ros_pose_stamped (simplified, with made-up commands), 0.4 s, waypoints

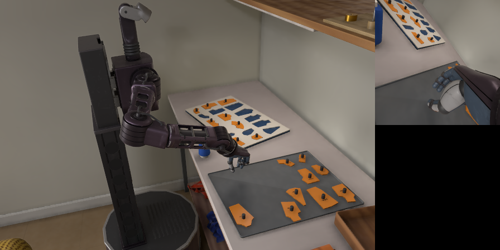R 307 -437 63, 0 1 -100, 91 41 0, 24, tips 13 21 104, 20 58 105, 5 58 105, -8 34 55, -18 33 50. Base. Camera -91 -1298 782, 22 84 -49, 95 -30 -8
pose: {position: {x: 0.3066, y: -0.4370, z: 0.0634}, orientation: {x: -0.544, y: -0.839, z: -0.003, w: 0.001}}
gripper: {position: 0.0238}
thumb: {thumb_x: 0.0126, thumb_y: 0.0215, thumb_z: 0.1041}
index: {index_x: 0.0196, index_y: 0.0576, index_z: 0.1048}
middle: {middle_x: 0.0052, middle_y: 0.0581, middle_z: 0.1054}
ring: {ring_x: -0.0080, ring_y: 0.0336, ring_z: 0.0554}
little: {little_x: -0.0183, little_y: 0.0326, little_z: 0.0503}
base: {forward: 0.0000, left: 0.0000, turn_left: 0.000}

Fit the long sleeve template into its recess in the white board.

pose: {position: {x: 0.2531, y: -0.5967, z: 0.0551}, orientation: {x: -0.736, y: -0.677, z: 0.002, w: -0.001}}
gripper: {position: 0.0240}
thumb: {thumb_x: 0.0125, thumb_y: 0.0214, thumb_z: 0.1041}
index: {index_x: 0.0196, index_y: 0.0575, index_z: 0.1048}
middle: {middle_x: 0.0052, middle_y: 0.0583, middle_z: 0.1054}
ring: {ring_x: -0.0081, ring_y: 0.0336, ring_z: 0.0549}
little: {little_x: -0.0181, little_y: 0.0326, little_z: 0.0504}
